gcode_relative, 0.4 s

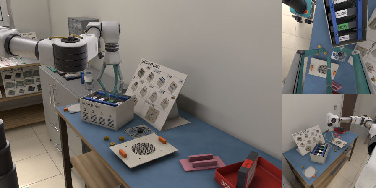R 508 -280 1015, -2 -2 -100, 97 -24 -2, 33, tips 0 -22 200, 20 12 200, -20 11 200. Base. Camera -37 -1368 1463, 51 79 -35, 84 -54 1

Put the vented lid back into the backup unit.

G91 G1 X4.8 Y-83.1 Z-50.2 A-0.2 B-1.6 C-29.8 S32.1
